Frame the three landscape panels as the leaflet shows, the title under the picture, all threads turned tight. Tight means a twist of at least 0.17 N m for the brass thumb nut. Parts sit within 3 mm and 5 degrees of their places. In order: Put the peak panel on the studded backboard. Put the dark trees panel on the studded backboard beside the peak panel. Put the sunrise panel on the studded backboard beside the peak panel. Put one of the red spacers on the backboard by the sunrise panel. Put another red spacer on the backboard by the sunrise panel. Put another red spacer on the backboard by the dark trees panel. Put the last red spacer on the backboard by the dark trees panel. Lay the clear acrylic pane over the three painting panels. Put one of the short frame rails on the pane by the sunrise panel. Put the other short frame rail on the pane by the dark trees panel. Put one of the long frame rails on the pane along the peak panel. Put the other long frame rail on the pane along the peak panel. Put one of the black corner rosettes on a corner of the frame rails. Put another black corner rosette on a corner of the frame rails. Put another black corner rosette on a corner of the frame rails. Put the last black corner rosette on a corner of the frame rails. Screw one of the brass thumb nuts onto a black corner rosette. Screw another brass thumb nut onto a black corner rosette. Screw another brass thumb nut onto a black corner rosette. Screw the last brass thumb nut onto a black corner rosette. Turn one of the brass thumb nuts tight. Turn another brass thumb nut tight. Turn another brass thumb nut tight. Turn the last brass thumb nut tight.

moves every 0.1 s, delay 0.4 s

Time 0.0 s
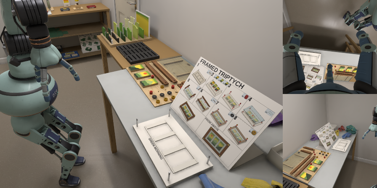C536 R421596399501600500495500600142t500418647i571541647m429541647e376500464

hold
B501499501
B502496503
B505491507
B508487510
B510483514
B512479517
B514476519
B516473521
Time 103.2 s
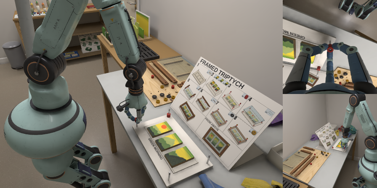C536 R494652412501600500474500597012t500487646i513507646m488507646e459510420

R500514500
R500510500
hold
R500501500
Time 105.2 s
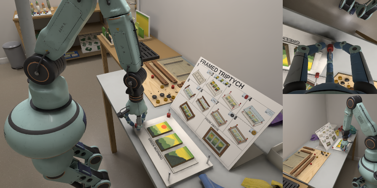C536 R494660412501600500474500597028t500478646i519511646m481511647e466516420

R500484500
R500492500
hold
hold
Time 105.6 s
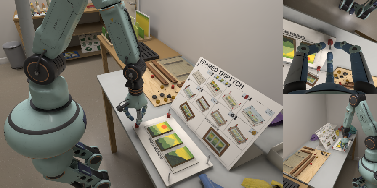C536 R494650412501600500474500597028t500478646i519511646m481511647e457509421

hold
R507498510500503500500t500498500i502501500m499501500
R514496521500506500500
R520496532500510500500
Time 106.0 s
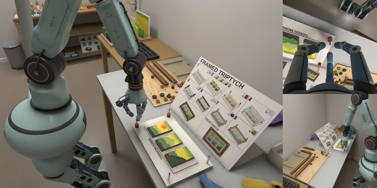C536 R494646412501600500474500597028t500478646i519511646m481511647e453507421

R525498540501514500500t500499501m499500500
R527499544501516500500
R527500543501516500500
R527501543501516500500
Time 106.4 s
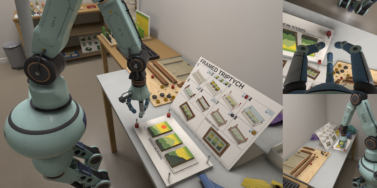C536 R498645418501600500480501598031t500476646i520512646m480512647e454507423

R528501544500517500500
R528502544500517500500
R528503544501516500500
R527503543501516500500
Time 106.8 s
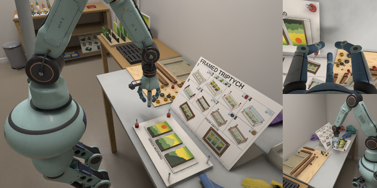C536 R510644437500600500504500600032t500476647i521512646m479512647e458511430

R527503543501516499500
R527505543501516499500
R527506543501516500500
R528508543501516500500
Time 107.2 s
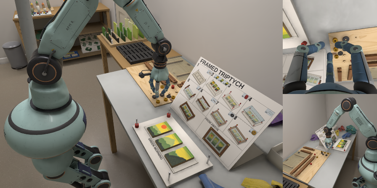C536 R522645456500600500529500596032t500476647i521512646m479512647e465518439

R527510542500516499500
R524512539500515499500
R521514535501513499500
R515515524501509500500
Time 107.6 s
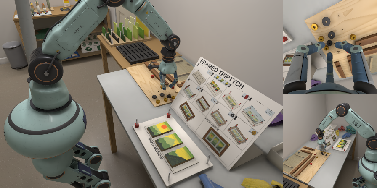C536 R534647475499600500551500586032t500476647i521512646m479512647e473528448

R509513513501505500500
R504508505
R501504501500501499500
hold
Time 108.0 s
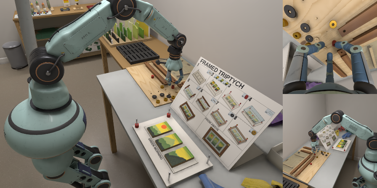C536 R544653492500600500568500573032t500476647i521512646m479512647e480542457

hold
hold
R500504500
R500509500501500500500
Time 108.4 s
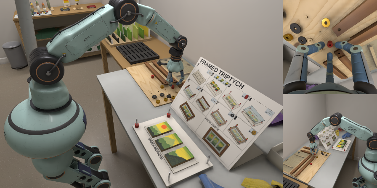C536 R546656494500600500571500571032t500476647i521512646m479512647e482547459

R500512500
R500511500
R500509500
R500506500
hold
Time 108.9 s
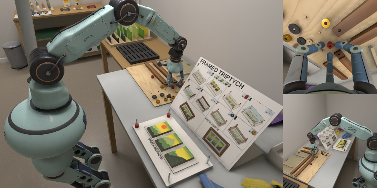C536 R546658494500600501571499571032t500476647i521512646m479512647e482548459

hold
hold
Rt500506500i496498500m505498500
hold
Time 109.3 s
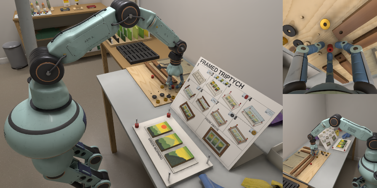C536 R546662494500600501571499571032t500476647i521512646m479512647e483550459

Rt500506500m505497500
Rt500506500i496498501m505497500
Rt500506500i496498501m505497500
Rt500506500i496497500m505497500
Rt500506499i494496499m505497499
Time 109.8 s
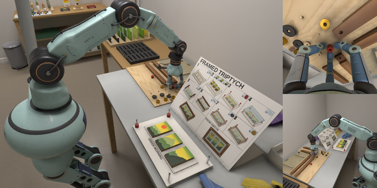C536 R546662494500600501571499571024t500481647i518511646m483510647e483550459

Rt500503498i496498498m503498498
Rt500506497i492496496m507495496
Rt500509495i489493493m511493493
R500498500i490494494
